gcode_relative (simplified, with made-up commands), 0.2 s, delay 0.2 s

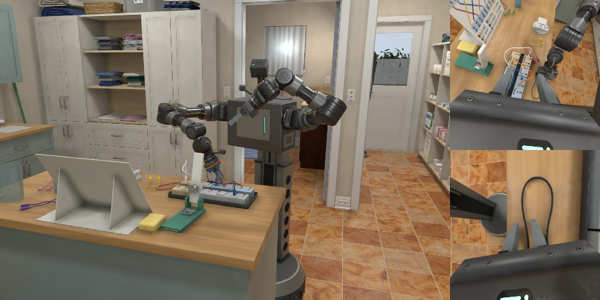R 402 -7 21, -25 43 -87, 87 50 0, 24. L 518 140 355, 28 -69 -67, -93 -38 0, 50. Base. Camera 1796 1044 631, -78 -58 -25, -60 80 0

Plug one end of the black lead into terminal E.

T1 G91 G1 X-0.4 Y-0.3 Z0.0
